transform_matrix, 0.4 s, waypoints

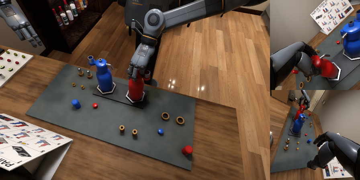R 531 -430 308, 0 0 -100, 51 86 0, 68, tips 17 4 123, 27 89 125, 6 89 124, -13 40 67. L 511 56 234, 0 0 -100, -99 17 0, 45, tips 17 -15 124, 26 -76 125, 6 -76 125, -13 -40 59. Base. Camera 910 147 704, -54 -13 -83, -28 96 4
right matrix: -0.861 0.509 0.004 0.531 0.509 0.861 0.002 -0.430 -0.003 0.003 -1.000 0.308; gripper: 0.068; thumb: 0.017 0.004 0.123; index: 0.027 0.089 0.125; middle: 0.006 0.089 0.124; ring: -0.013 0.040 0.067
left matrix: -0.167 -0.986 -0.001 0.511 -0.986 0.167 0.004 0.056 -0.004 0.002 -1.000 0.234; gripper: 0.045; thumb: 0.017 -0.015 0.124; index: 0.026 -0.076 0.125; middle: 0.006 -0.076 0.125; ring: -0.013 -0.040 0.059
base: 0.000 0.000 0.000

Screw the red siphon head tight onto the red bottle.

right matrix: -0.861 0.509 0.004 0.531 0.509 0.861 0.001 -0.430 -0.003 0.003 -1.000 0.308; thumb: 0.017 0.005 0.123
left matrix: -0.751 -0.661 0.004 0.510 -0.661 0.751 0.008 0.057 -0.008 0.003 -1.000 0.233; gripper: 0.030; thumb: 0.019 -0.045 0.117; index: 0.025 -0.060 0.122; middle: 0.006 -0.060 0.120; ring: -0.013 -0.042 0.057
